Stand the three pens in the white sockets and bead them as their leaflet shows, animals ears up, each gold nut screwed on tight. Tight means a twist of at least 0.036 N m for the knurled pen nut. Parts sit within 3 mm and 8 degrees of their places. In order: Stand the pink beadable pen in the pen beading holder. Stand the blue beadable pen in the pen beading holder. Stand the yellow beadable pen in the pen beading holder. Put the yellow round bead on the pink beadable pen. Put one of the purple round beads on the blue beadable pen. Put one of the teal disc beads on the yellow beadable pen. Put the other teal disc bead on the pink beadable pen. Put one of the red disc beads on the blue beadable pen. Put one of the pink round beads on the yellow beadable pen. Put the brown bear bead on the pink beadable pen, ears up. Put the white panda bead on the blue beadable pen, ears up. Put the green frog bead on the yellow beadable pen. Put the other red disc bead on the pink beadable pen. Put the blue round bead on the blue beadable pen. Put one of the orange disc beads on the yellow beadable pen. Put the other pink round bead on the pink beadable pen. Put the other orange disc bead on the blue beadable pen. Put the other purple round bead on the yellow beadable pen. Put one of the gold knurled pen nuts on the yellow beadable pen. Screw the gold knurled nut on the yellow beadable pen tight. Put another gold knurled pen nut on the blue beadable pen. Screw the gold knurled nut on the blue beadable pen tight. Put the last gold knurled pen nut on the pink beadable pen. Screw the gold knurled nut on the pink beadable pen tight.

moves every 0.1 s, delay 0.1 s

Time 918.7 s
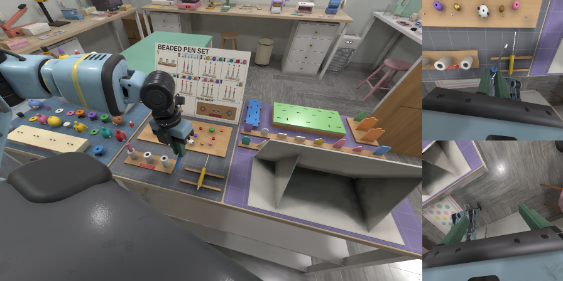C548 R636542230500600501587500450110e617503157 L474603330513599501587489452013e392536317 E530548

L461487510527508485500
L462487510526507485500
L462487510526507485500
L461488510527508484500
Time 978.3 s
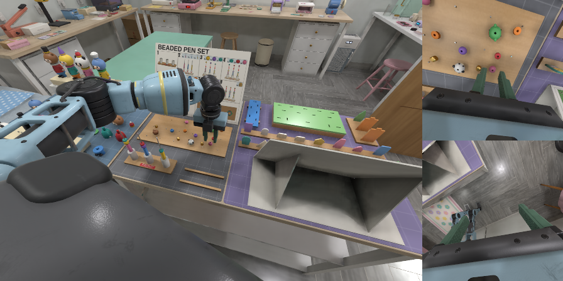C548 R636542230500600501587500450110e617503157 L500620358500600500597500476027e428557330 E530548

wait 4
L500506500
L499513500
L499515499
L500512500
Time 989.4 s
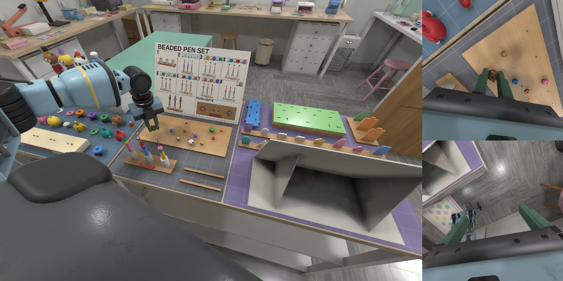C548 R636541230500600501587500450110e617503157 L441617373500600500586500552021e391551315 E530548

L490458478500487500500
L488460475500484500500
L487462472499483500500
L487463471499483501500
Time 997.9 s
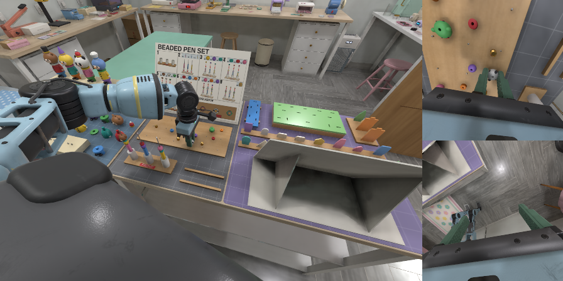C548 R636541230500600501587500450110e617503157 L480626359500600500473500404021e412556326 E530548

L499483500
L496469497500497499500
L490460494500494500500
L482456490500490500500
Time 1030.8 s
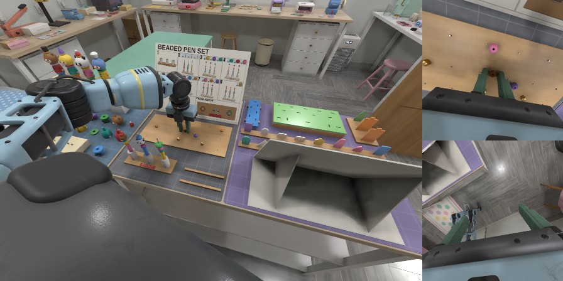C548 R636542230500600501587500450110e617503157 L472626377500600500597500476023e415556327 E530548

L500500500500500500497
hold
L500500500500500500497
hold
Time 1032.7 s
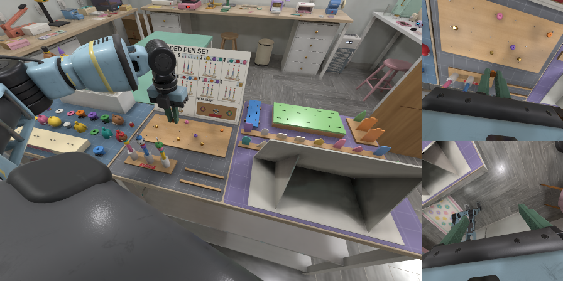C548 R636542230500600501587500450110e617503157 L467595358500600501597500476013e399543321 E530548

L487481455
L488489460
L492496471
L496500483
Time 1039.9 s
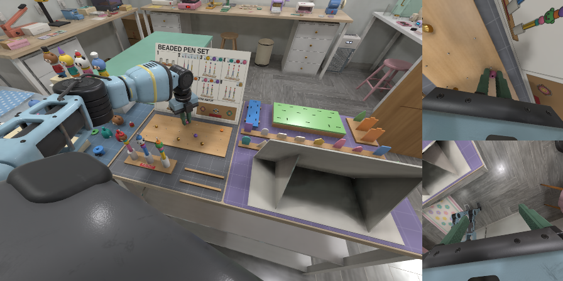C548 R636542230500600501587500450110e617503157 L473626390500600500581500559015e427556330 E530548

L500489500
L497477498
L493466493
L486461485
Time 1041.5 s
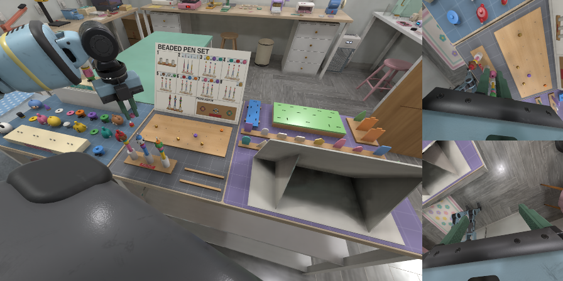C548 R636541230500600501587500450110e617503157 L435585351500600501581499559015e377541304 E530548

L481501480
L490501489
L495501495
hold
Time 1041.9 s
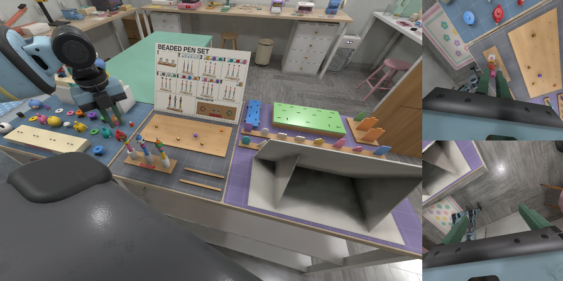C548 R636541230500600501587500450110e617503157 L428585343500600500581500559015e369540293 E530548

hold
hold
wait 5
L501503498
L501505496
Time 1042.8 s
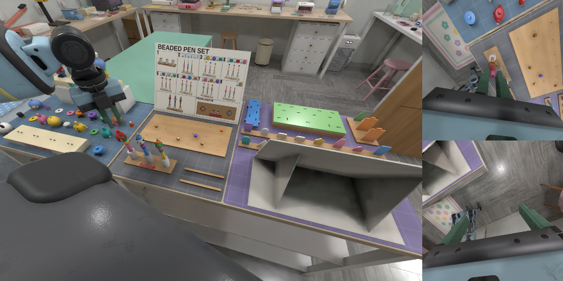C548 R636541230500600501587500450110e617503157 L428585343500600500581500559015e369540293 E530548

L500506497
L500505499
L500506500
L500507501
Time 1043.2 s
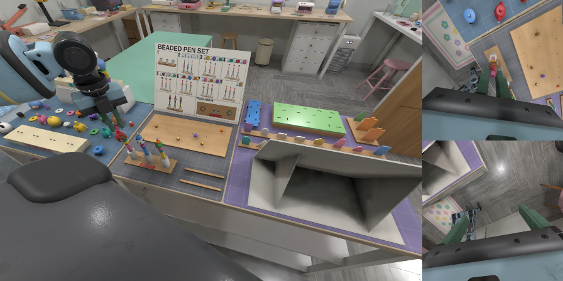C548 R636541230500600501587500450110e617503157 L428588342500600500581500559015e369540293 E530548

L500510500
L500512500
L500509500
L500505500
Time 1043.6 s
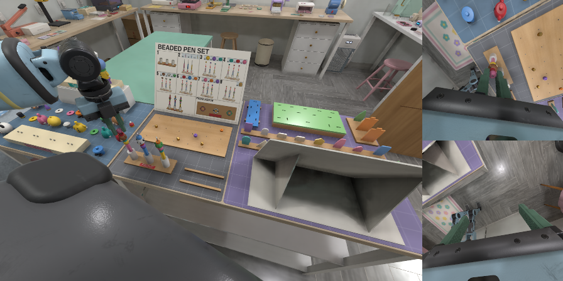C548 R636541230500600501587500450110e617503157 L428592342500600500581500559015e369541292 E530548

hold
L500501500
hold
hold
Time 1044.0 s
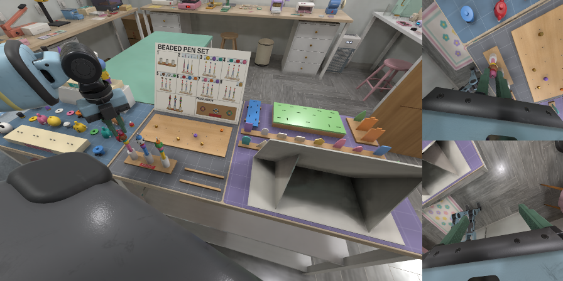C548 R636541230500600501587500450110e617503157 L428593342500600500581500559015e369541292 E530548

hold
L500500500500500500514
hold
hold
hold
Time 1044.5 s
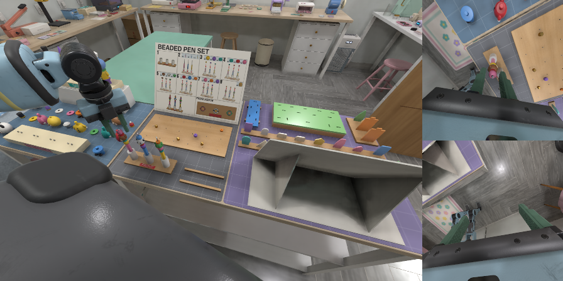C548 R636541230500600501587500450110e617503157 L428593342500600500581500559029e369541292 E530548

L500496500
L500488500
L508482504500503500500
L523481510500509500500
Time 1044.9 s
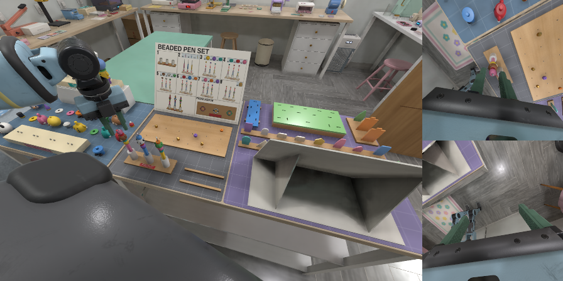C548 R636541230500600501587500450110e617503157 L428590342500600500581500559029e369541292 E530548

L537486516500514500497
L545494520500517500500e533498540
L549499522500519500497
L550499522500519500500
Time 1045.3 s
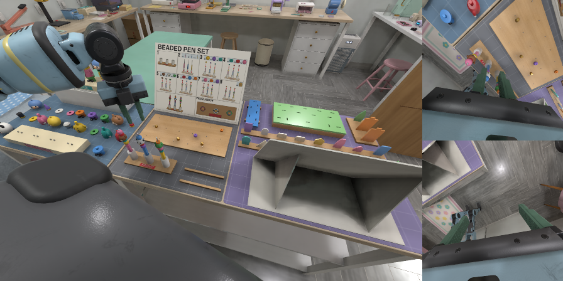C548 R636541230500600501587500450110e617503157 L445585349500600500592500540023e378541305 E530548

L549500521500519500500
L549500521500519500500
L550500521500519499500
L550499522501519499500e547497523
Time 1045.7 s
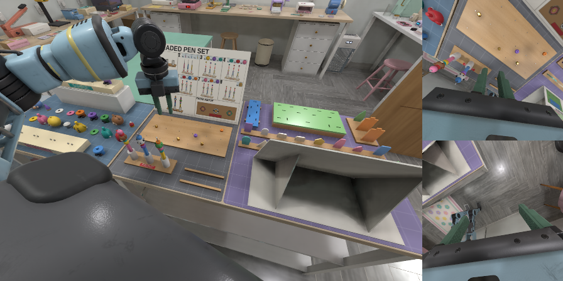C548 R636542230500600500587500450110e617503157 L466585358499600499599501512023e397541320 E530548

L549499522501519499500e549495520
L549499522501519500500e552496517
L550501521501519500500e552498513
L550502521501519499500
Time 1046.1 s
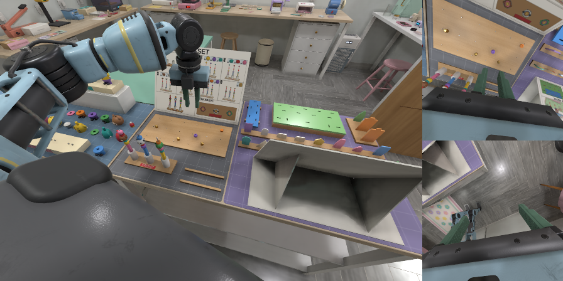C548 R636542230500600500587500450110e617503157 L487585368500600500599500484023e418540329 E530548

L546510520500517499500
L540523518500514500500
L529538514501509500500
L518548509501504500500
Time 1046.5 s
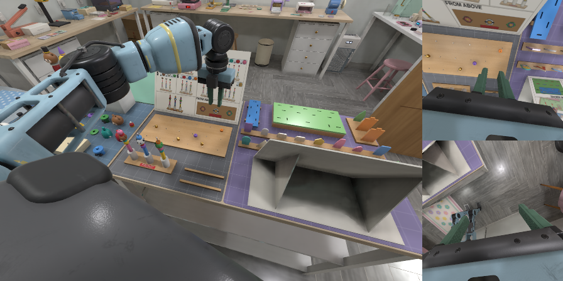C548 R636542230500600501587500450110e617503157 L506591375500600499592500461023e441541332 E530548

L510552506
L508553504e513522496
L507544503
L504529502
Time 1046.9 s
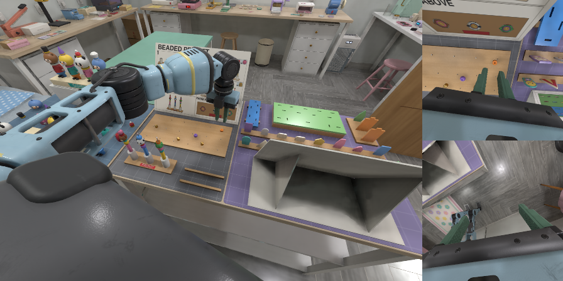C548 R636542230500600501587500450110e617503157 L511613378499600499591500460023e450551331 E530548

L502516502
L501508501
hold
hold
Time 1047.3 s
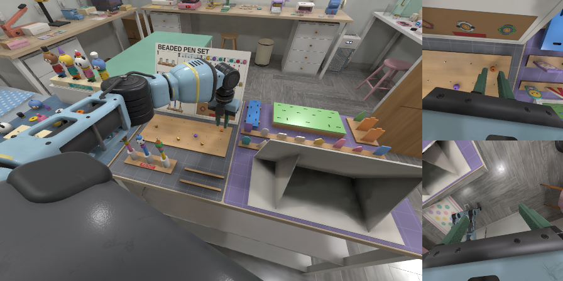C548 R636542230500600501587500450110e617503157 L512619378500600500592500460023e453555330 E530548

L500500500
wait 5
L500504500
L500509499
L500512498
L500512499
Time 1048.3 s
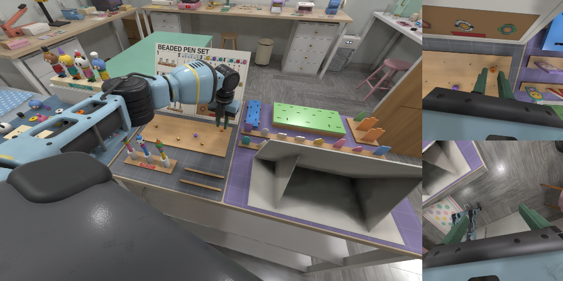C548 R636542230500600501587500450110e617503157 L512621378500600500592500460023e453556329 E530548

L500511500
L500508500
L500505500
hold
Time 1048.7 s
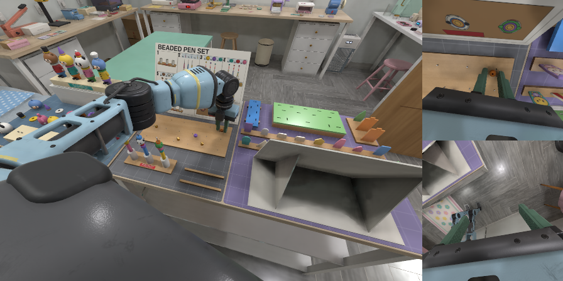C548 R636542230500600501587500450110e617503157 L512626378500600500592500460023e454558329 E530548

hold
L500500500500501500497
hold
L500500500500500500497
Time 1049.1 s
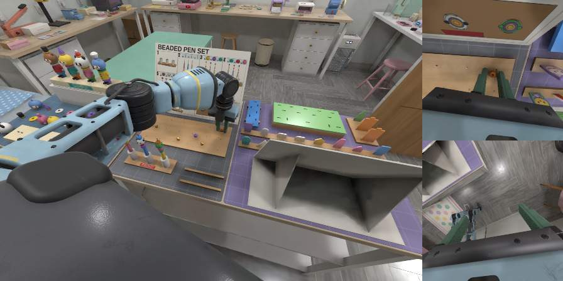C548 R636542230500600501587500450110e617503157 L512626378500600500591500459020e454559329 E530548

hold
L500500500500500500497
hold
L500500500500500500497
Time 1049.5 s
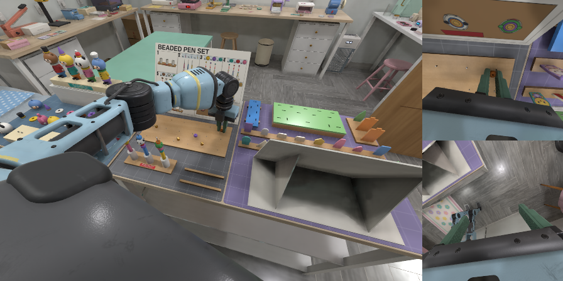C548 R636542230500600501587500450110e617503157 L512626378500600500591500459014e454559329 E530548

hold
L500498500
L500492500
L499484499
L494472496
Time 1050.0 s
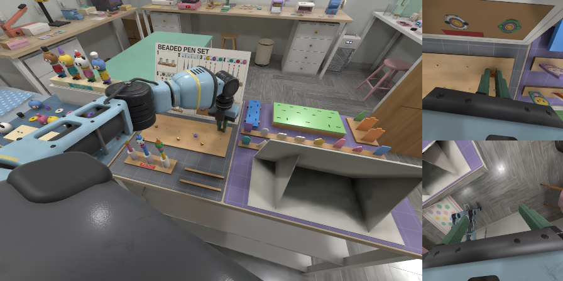C548 R636542230500600501587500450110e617503157 L512625378500600500591500459013e454558329 E530548

L486462492e473479507
L475462487
L466469481
L462474478
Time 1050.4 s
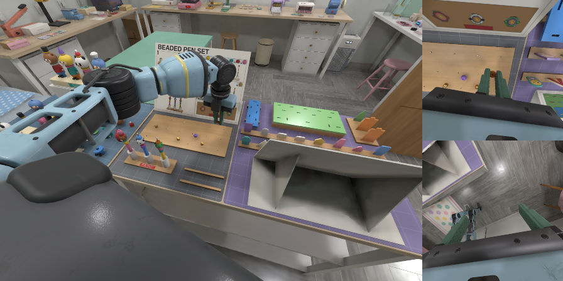C548 R636542230500600501587500450110e617503157 L506611374500600501591500459013e442551331 E530548

L461475478
L460476478
L460476477
L460476477e455488487
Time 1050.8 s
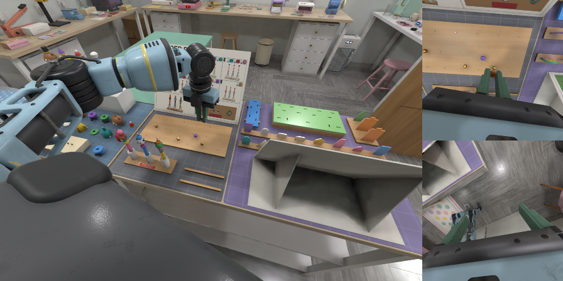C548 R636542230500600501587500450110e617503157 L490600365500600501591500459013e421546330 E530548

L460476477e457487485
L459477477
L458481476
L457485475
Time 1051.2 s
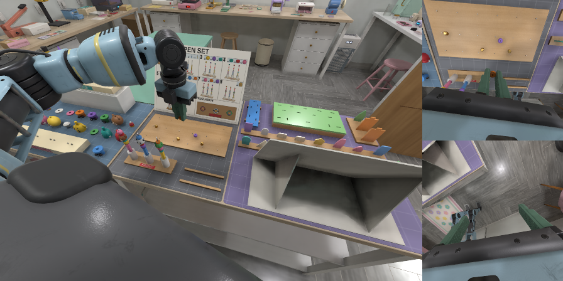C548 R636541230500600501587500450110e617503157 L473589355500600501591500459013e402542323 E530548

L456490475499500500500
L456496476
L459500477
L470501483
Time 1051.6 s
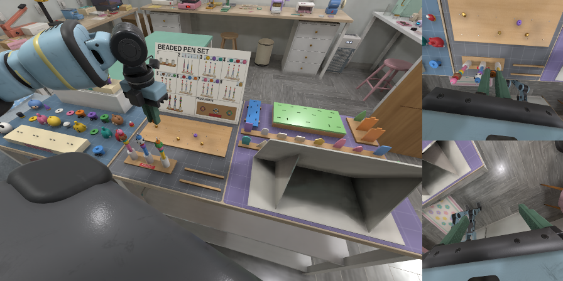C548 R636541230500600501587500450110e617503157 L454585345500600501591500459013e385541311 E530548

L482501489
L491501495
L496501498
hold
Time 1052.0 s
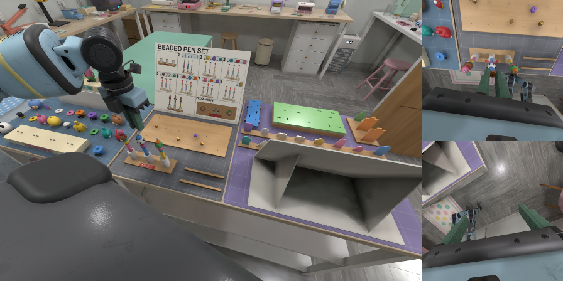C548 R636541230500600501587500450110e617503157 L445585340500600500591500459013e377541304 E530548

hold
hold
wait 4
L498502496
L497505493
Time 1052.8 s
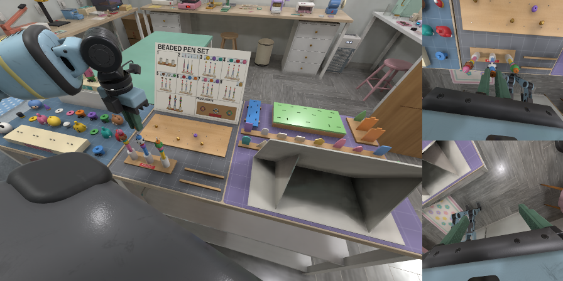C548 R636541230500600501587500450110e617503157 L445585339500600500591500459013e377541303 E530548

L498506495
L499505498
L500506500
L500507500
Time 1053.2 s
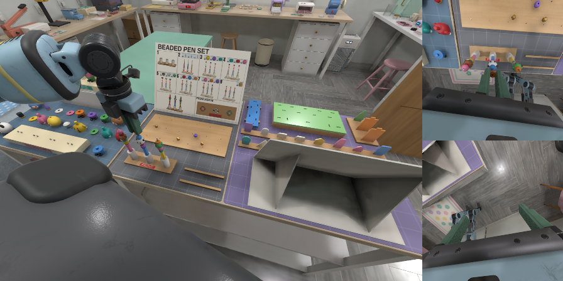C548 R636541230500600501587500450110e617503157 L444588337500600500591500459013e376541302 E530548

L500507500
L500507500
L500506500
L500504500
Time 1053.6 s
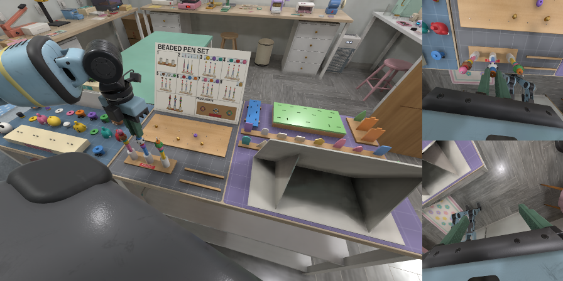C548 R636541230500600501587500450110e617503157 L444591337500600500591500459013e375542302 E530548

hold
hold
hold
L500500500500500500514
hold
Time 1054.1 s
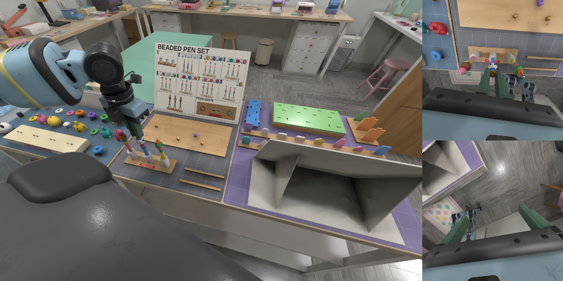C548 R636541230500600501587500450110e617503157 L444592337500600500591500459013e375542302 E530548

hold
hold
L502499504
L505497510
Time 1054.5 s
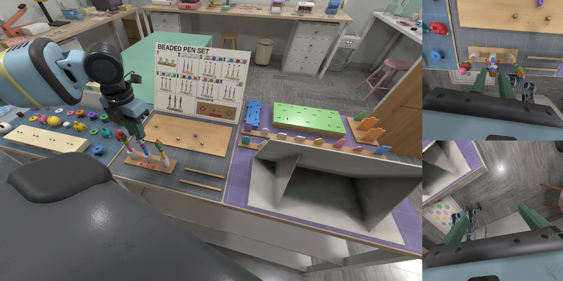C548 R636541230500600501587500450110e617503157 L444592337500600500591500459027e375542302 E530548

L512499518500498500500
L522504526500495500500e522499523
L531512529500492500497
L537518528501490500500
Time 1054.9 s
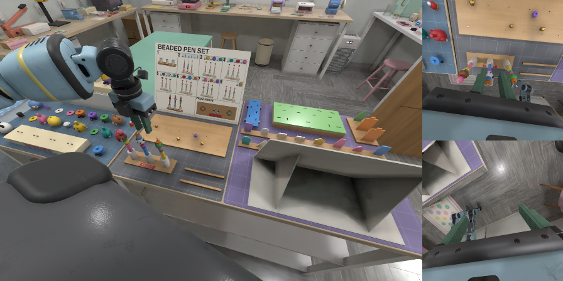C548 R636541230500600501587500450110e617503157 L449592345500600500593500462027e381542308 E530548

L538524525501489500500
L539525524501488500500
L538525524500488500500
L538526524500489500500
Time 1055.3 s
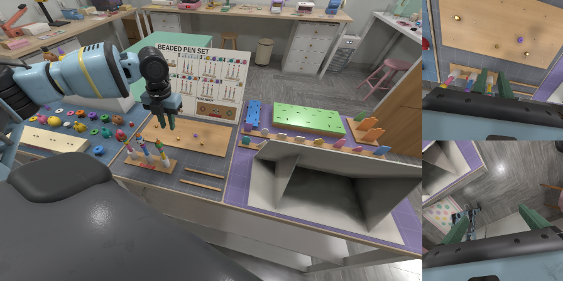C548 R636542230500600500587500450110e617503157 L465601356500600500597500478024e397545320 E530548

L535529522501491500500e539511516
L531533520501493500500e536511512
L523530516501495500500
L514522510
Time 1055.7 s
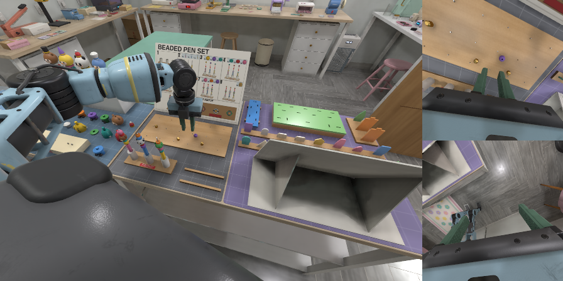C548 R636542230500600501587500450110e617503157 L480613366499600499600500491024e414550327 E530548

L507512506
L503506503
L502502501
hold
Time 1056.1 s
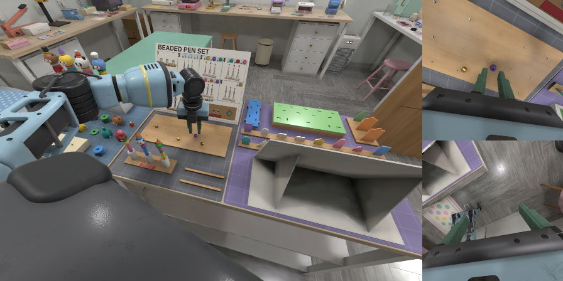C548 R636542230500600501587500450110e617503157 L485620369499600500600501493024e420553329 E530548

hold
hold
hold
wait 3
L499507501
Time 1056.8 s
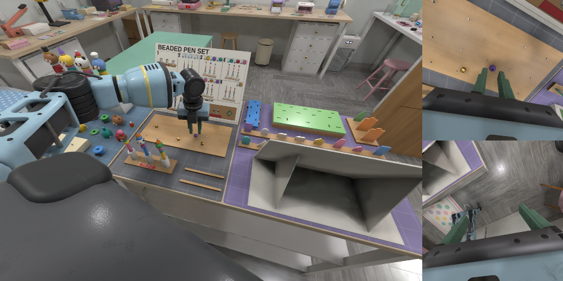C548 R636542230500600501587500450110e617503157 L485620369500600500600500493024e420554328 E530548

L499514502
L499516501
L500513501
L500508500
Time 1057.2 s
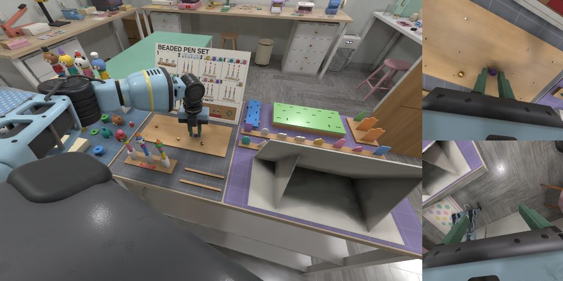C548 R636542230500600501587500450110e617503157 L484625369500600500600500493024e420556328 E530548

hold
hold
L500500500500500500497
hold
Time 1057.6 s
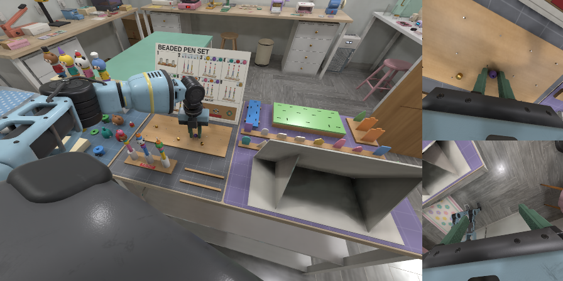C548 R636542230500600501587500450110e617503157 L484626369500600500600500493024e421557328 E530548

L500500500500500500497
hold
L500500500500500500497
hold
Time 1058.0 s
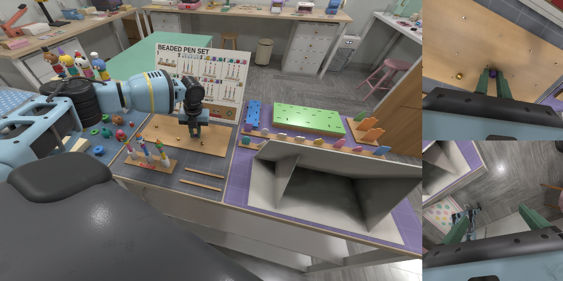C548 R636542230500600501587500450110e617503157 L484626369500600500600500493015e421557328 E530548

L500500500500500500497
hold
L500498500
L500492500
L500483500
L497469496
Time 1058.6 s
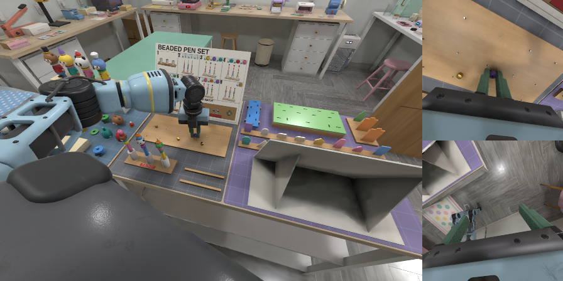C548 R636542230500600501587500450110e617503157 L484625369500600500600500493015e420556328 E530548

L493458490
L487456482e475479495
L482459475e470479492
L479462471
